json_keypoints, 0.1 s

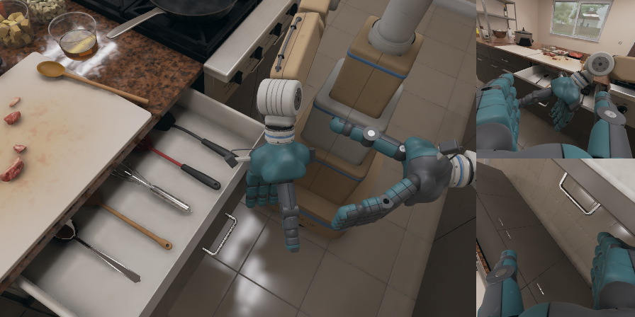R 651 -33 878, 48 38 -79, -60 -52 -61, 156, tips 0 -96 181, 43 93 184, 14 93 184, -14 93 184, -43 93 184. L 576 40 1042, 43 -88 -19, -87 -46 15, 156, tips 0 97 180, 43 -93 183, 14 -93 183, -14 -93 183, -43 -93 183. Camera 979 -5 1612, -48 -21 -85, -50 86 7
{"right": {"points": [593.8, -78.5, 973.5, 703.9, 12.8, 932.0, 598.7, -79.5, 824.6], "thumb": [0.0, -95.9, 180.6], "index": [42.7, 92.9, 183.7], "middle": [14.2, 92.9, 183.7], "ring": [-14.2, 92.9, 183.7], "little": [-42.7, 92.9, 183.6]}, "left": {"points": [524.1, 145.9, 1064.1, 499.1, -0.7, 1055.5, 653.2, 80.7, 1028.3], "thumb": [0.0, 96.6, 180.2], "index": [42.7, -93.4, 183.4], "middle": [14.2, -93.4, 183.4], "ring": [-14.2, -93.4, 183.4], "little": [-42.7, -93.4, 183.4]}}

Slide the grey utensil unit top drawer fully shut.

{"right": {"points": [594.0, -86.2, 973.6, 704.1, 5.1, 932.0, 598.8, -87.2, 824.7], "thumb": [0.0, -95.8, 180.6], "index": [42.7, 92.8, 183.7], "middle": [14.2, 92.8, 183.7], "ring": [-14.2, 92.8, 183.7], "little": [-42.7, 92.8, 183.7]}, "left": {"points": [524.0, 145.8, 1064.3, 499.0, -0.7, 1055.5, 653.1, 80.7, 1028.5]}}
